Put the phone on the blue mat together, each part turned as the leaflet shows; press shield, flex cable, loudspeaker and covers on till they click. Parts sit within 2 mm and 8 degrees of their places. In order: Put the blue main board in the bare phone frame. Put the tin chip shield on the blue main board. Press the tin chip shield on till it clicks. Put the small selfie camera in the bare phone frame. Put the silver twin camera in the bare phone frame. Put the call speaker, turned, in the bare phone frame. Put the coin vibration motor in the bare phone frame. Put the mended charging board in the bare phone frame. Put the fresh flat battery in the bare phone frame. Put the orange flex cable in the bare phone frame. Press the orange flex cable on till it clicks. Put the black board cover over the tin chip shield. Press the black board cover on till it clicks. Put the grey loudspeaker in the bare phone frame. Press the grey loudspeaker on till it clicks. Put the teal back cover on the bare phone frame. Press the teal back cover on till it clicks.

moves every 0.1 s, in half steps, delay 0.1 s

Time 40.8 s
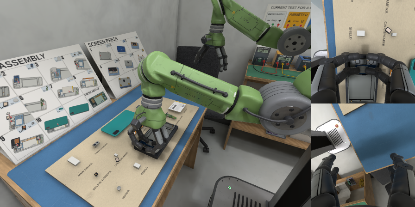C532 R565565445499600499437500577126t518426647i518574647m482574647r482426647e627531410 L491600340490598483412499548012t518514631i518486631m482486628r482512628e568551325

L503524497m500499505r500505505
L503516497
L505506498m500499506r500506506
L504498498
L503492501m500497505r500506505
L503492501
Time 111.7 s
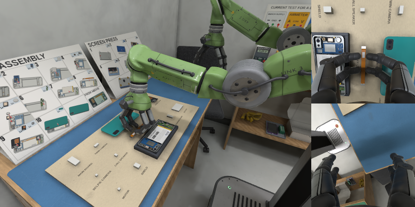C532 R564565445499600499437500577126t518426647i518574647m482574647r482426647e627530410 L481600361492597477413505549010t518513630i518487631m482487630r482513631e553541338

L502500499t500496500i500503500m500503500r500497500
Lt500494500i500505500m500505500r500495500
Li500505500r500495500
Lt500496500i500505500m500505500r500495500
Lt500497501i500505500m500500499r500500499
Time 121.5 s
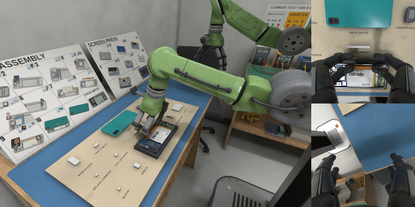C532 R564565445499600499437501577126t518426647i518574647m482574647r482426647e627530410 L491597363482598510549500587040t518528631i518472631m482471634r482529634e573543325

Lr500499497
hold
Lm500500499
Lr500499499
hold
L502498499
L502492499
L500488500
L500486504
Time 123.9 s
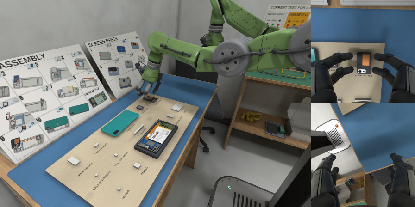C532 R564566445499600499437500577126t518426647i518574647m482574647r482426647e627530410 L488596423479597511549501587044t518530631i518470631m482470631r482530630e553531358

L501506497
hold
hold
hold
hold
hold
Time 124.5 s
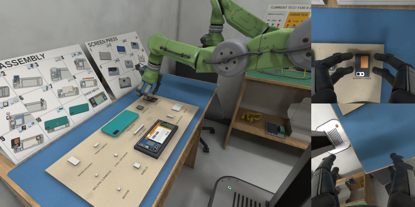C532 R564565445499600499437500577126t518426647i518574647m482574647r482426647e627530410 L488597424479597512549500587044t518530631i518470631m482470631r482530630e552531359

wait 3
L501498497
hold
hold
L501500497
L501502497
L501506497
L501508497499500498500
L501510497
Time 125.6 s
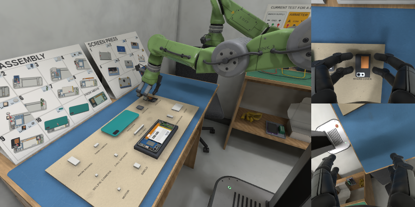C532 R564565445499600499437500577126t518426647i518574647m482574647r482426647e627530410 L487599423479597512549500587044t518530631i518470631m482470631r482530630e552532359

L501510497
L501508497
hold
L501500497
Lt500496500i500503500m500503500r500497500
Lt500494500i500505500m500505500r500495500
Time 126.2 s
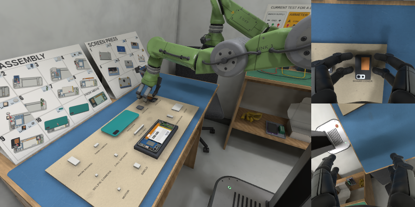C532 R564565445499600499437500577126t518426647i518574647m482574647r482426647e627530410 L487601423480597511549500587044t518530631i518470631m482470631r482530630e552532359

Li500505500m500505500
Lt500500499i500502500m500501500r500499500
Lt500498499i500504498m500504498r500496498
Lt500501500i500501500m500501500r500500501
Lt500500501i500504499m500504499r500496499
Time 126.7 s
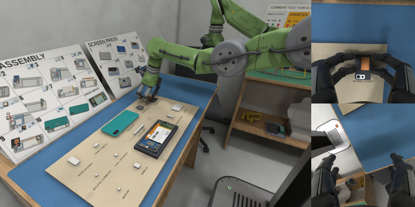C532 R564565445499600499437501577126t518426647i518574647m482574647r482426647e627530410 L487601423480597512549500587032t518524630i518476630m482475630r482525630e552532359

Lt500499500i500505499m500506499r500494499
Lr500494498
Lt500499500i500497501m500501500r500499500
Lm500501500
L502500499r500498500
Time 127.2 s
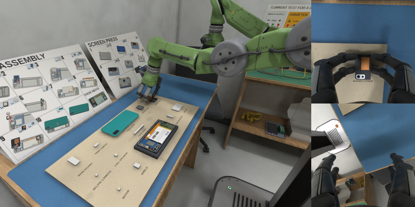C532 R564565445499600499437500577126t518426647i518574647m482574647r482426647e627530410 L487601423480597511549500587029t518524630i518479630m482475631r482525631e552532359

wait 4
Lr500498499
L501496497m500502499
L501492497
L501482497r500497499
L501470497
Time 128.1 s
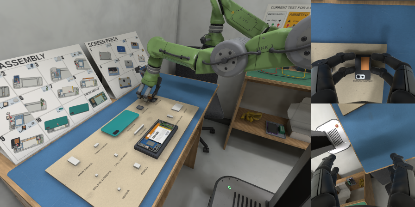C532 R564565445499600499437501577126t518426647i518574647m482574647r482426647e627530410 L487600423480597511549500587032t518524630i518476630m482475631r482525631e552532359

L501468488m500503499
L503474472
L503484448
L504492421
L504498402m500504499
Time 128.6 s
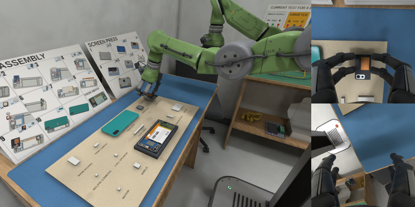C532 R564565445499600498437501577126t518426647i518574647m482574647r482426647e627530410 L488594418479597512549500587032t518524630i518476630m482475631r482525631e554533354

L504500393500498500500
L505500388r500496499
L505502388
L505502388
L505500388498500501500r500496498
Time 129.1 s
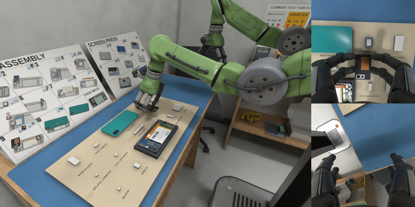C532 R564565445499600498437501577126t518426647i518574647m482574647r482426647e627530410 L489594390479597513549499587032t518524630i518476630m482475631r482525631e564541336

L505500388
L505500388m500505498
L505500390
L504502397
L503504413
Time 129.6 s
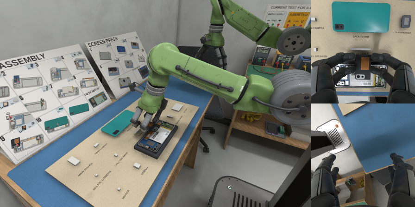C532 R564565445499600498437501577126t518426647i518574647m482574647r482426647e627530410 L490594360478597513549499587032t518524630i518476630m482475631r482525631e574543324

L503510437r500495498
L501512464
L502512484m500506498
hold
L502502499
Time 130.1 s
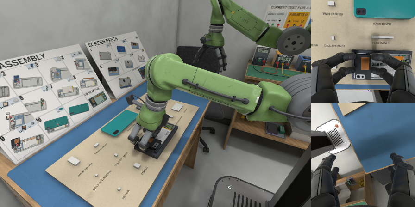C532 R564565445499600499437501577126t518426647i518574647m482574647r482426647e627530410 L490596346479597512549500587032t518524630i518476630m482475631r482525631e578544320

hold
Le504490498
hold
Lm500506497r500494497
hold
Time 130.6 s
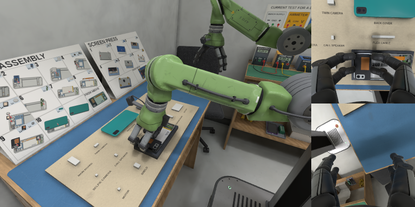C532 R564565445499600499437500577126t518426647i518574647m482574647r482426647e627530410 L490596346479597512549500587032t518524630i518476630m482475631r482525631e578544320

Lm500507497
hold
hold
Lr500493498
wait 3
L502500499m500508497
L502502499
L501502497r500492497
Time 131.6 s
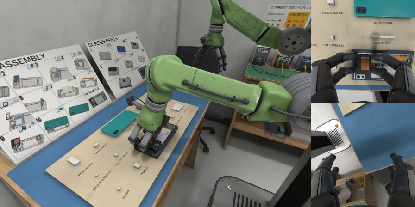C532 R564565445499600499437500577126t518426647i518574647m482574647r482426647e627530410 L490597346479597512549500587032t518524630i518476630m482475631r482525631e578544320

L501502497
L502502499
L502502499
hold
hold
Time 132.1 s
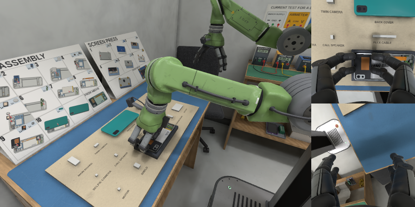C532 R564565445499600499437500577126t518426647i518574647m482574647r482426647e627530410 L490598345479597512549500587032t518524630i518476630m482475631r482525631e578544320

Lm500508497r500491496
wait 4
Lt500506500i500494500m500502497r500497496
Lt500509501i500491501m500498499r500501498
Lt500508502i500492502m500497500r500503500
Lm500496501r500505501
Lm500494502r500506503
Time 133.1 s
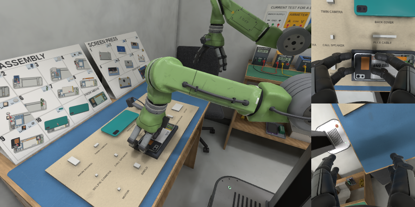C532 R564565445499600499437500577126t518426647i518574647m482574647r482426647e627530410 L490598345479597512549500587048t518532632i518468632m482473630r482526630e578544320

Lm500495502r500506502
Lm500496501
hold
hold
L502496499
L502492499
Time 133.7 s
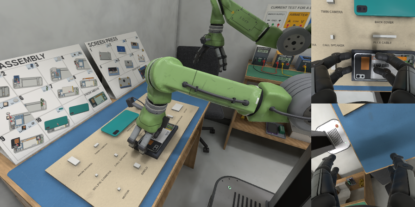C532 R564565445499600499437500577126t518426647i518574647m482574647r482426647e627530410 L490598345479597512549500587050t518533632i518467632m482467632r482533632e578544320

hold
Lt500497498i500502498m500503499r500497499
L501500502499500498500t500491498i500508498m500508499r500492499
L500500504498500496500t500488499i500511499m500512499r500488499
L498498505498500496500t500496499i500507498m500507498r500493498
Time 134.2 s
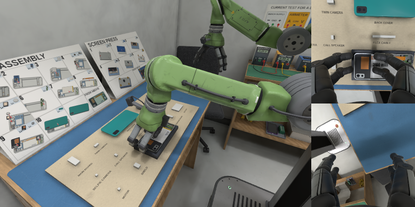C532 R564565445499600499437500577126t518426647i518574647m482574647r482426647e627530410 L490597346480597511548500587040t518527631i518472631m482472631r482528631e577544320

L497498503498500496500t500490495i500517492m500517492r500483492
Lt500498500i500503500m500502500r500497500
Lt500500501
Lt500502501i500501501m500501501r500499501
Lt500494497i500514494m500514494r500486494
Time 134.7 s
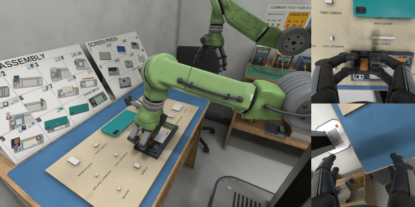C532 R564565445499600499437500577126t518426647i518574647m482574647r482426647e627530410 L489597346482598510548500587024t518521630i518481630m482481630r482519630e575543321

Lt500499500i500501500m500501500r500499500
L500500500t500500502i500496503m500496503r500505503
L500502500i500492504m500492504
L503504501
L503506501
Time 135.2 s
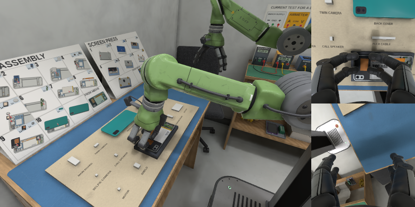C532 R564565445499600499437500577126t518426647i518574647m482574647r482426647e627530410 L489597346482598510548500587021t518519631i518482630m482482630r482518630e575543321

L502508499
L500514500
L500520500m500499501
L500526500m500499502
L500528500m500499503r500501503
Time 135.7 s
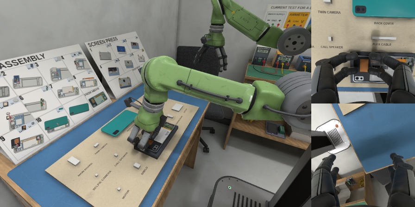C532 R565565445499600499437500577126t518426647i518574647m482574647r482426647e627530410 L489598347481598510548500587022t518519631i518481630m482482628r482519628e575543321

hold
Lm500499505r500501505
Lm500498505
L502520499m500498506r500502506
L502510499
L501502497m500498506
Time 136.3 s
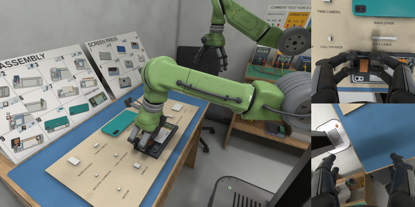C532 R565565445499600499437500577126t518426647i518574647m482574647r482426647e627530410 L489599347482598510548500588022t518519631i518481630m482481629r482518629e574543321

L503496497r500503505
L504492498m500497504
L502492499
Lm500497501r500502501
Lm500499499r500501499
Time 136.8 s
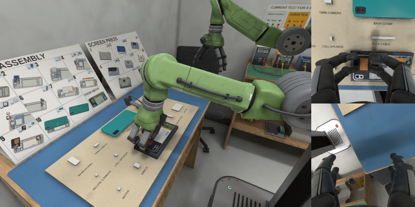C532 R564565445499600499437501577126t518426647i518574647m482574647r482426647e627530410 L489597347482598510548500587022t518519631i518481630m482480634r482520634e575543321

Lm500501497r500499497
Lm500502497
Lr500499498
hold
Lm500500499r500500499
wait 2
L502494499
L503488501500498500500
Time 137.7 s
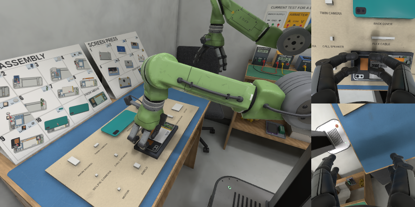C532 R564565445499600499437500577126t518426647i518574647m482574647r482426647e627530410 L489597346482598510548500587022t518519631i518481630m482481630r482519631e575543321

L499486507500494500500
L497488517500484500500t500503500i500497500m500497500r500503500
L491492539500466500500t500506500i500493500m500493500r500506500
L485498559501448502500m500494500
L481500579501432502500r500504500
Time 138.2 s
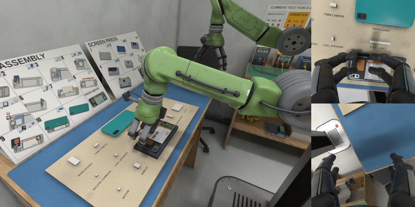C532 R564565445499600499437500577126t518426647i518574647m482574647r482426647e627530410 L488594351480598508536500593028t518522631i518479630m482478630r482522631e573542323

L477498591501422502500
L479496595499416503500
L481496594499416503500
L484498595502416504500
L485498594502418504500
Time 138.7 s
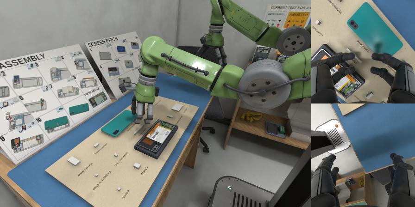C532 R564565445499600499437500577126t518426647i518574647m482574647r482426647e627530410 L482594374479597492467501594035t518525631i518474630m482475630r482525631e560540337

L487498587501422502500
L488498580501430502500
L491504559501450502500
L496510535501470502500
L500510515503486501500
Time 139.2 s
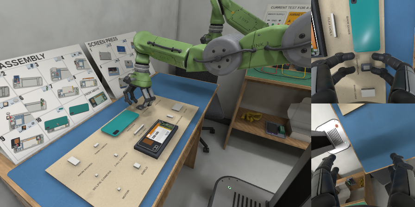C532 R564565445499600499437500577126t518426647i518574647m482574647r482426647e627530409 L478595396487597479416501555035t518525631i518474630m482475630r482526631e544528357

L502506504503496501500
L501504497
hold
hold
hold
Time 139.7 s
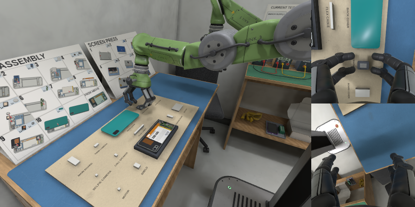C532 R564565445499600499437500577126t518426647i518574647m482574647r482426647e627530409 L478597398488597479413500549035t518525631i518474630m482475630r482526631e543527360

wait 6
L501498497
hold
hold
hold
L504500498
L502504499
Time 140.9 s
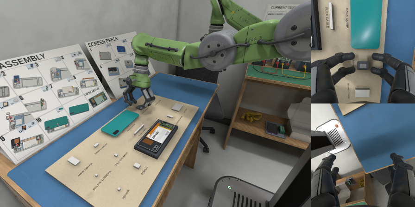C532 R564565445499600499437500577126t518426647i518574647m482574647r482426647e627530410 L478597398488597479413500549035t518525631i518474630m482475630r482526631e543527359

L502506499
L501508497
L501508497
L502508499
L502508499
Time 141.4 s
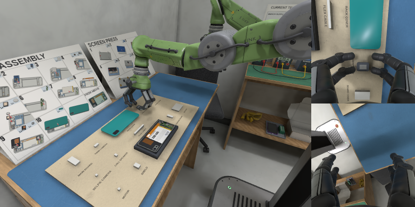C532 R564565445499600499437501577126t518426647i518574647m482574647r482426647e627530410 L478599398488597479413500549035t518525631i518474630m482475630r482526631e542527360

hold
L501500497
Lt500495500i500502500m500503500r500497500
Li500505500m500505500r500495500
Lr500495500
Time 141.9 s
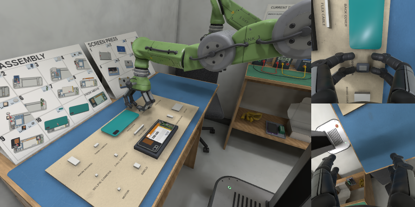C532 R564565445499600499437500577126t518426647i518574647m482574647r482426647e627530410 L478601398488597479413500549032t518523631i518475630m482476630r482524631e542527360

Lt500501500i500500501m500501500r500499500
Lt500499499i500502499m500503499r500497499
Li500503498m500503498r500497498
Lt500497498m500504498r500496498
Lt500498499i500503499
Lm500504499
hold
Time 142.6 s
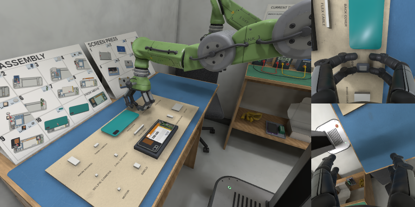C532 R564565445499600499437501577126t518426647i518574647m482574647r482426647e627530410 L478601398488597479413500549022t518519629i518481629m482479630r482521630e542527360

hold
L502494499
L502488499t500501501i500498502m500502500r500498500
L504476498
L506468495t500501501
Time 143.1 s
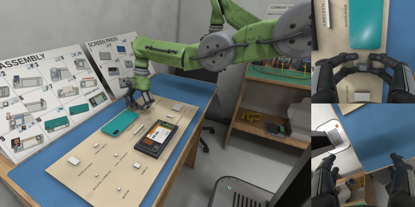C532 R564565445499600499437501577126t518426647i518574647m482574647r482426647e627530410 L478600398488597479413500549021t518519629i518482629m482479631r482521630e542527360

L514472483r500498500
L529482467m500503499
L549490443
L567496424r500497499
L578500410
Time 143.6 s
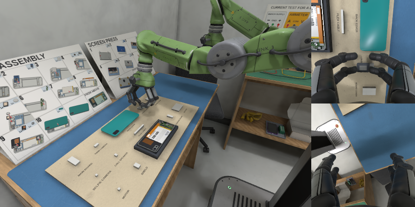C532 R564566445499600498437501577126t518426647i518574647m482574647r482426647e627530410 L484594391488597479413499549023t518520630i518480630m482479631r482521631e550533353

L581502407497498499500m500503499r500496499
L580502409
L572502417495500498500
L555508436m500504499r500496498
L536514458
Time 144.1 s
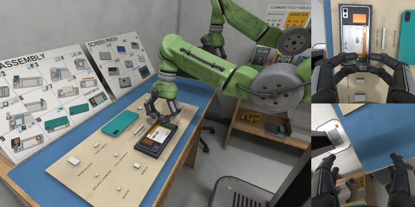C532 R564565445499600498437501577126t518426647i518574647m482574647r482426647e627530410 L504594368487597479413499549023t518520630i518480630m482479631r482521632e571543333

L519514478
L507510492m500504498r500495498
hold
Lm500505497r500495497
L502500499
